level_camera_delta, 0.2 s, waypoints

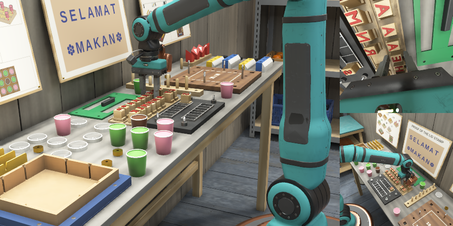R -73 417 1478, 0 100 0, -90 0 43, 39. Camera 455, 0 31 95, 100 1 0

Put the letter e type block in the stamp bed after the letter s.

R500503500500500500500
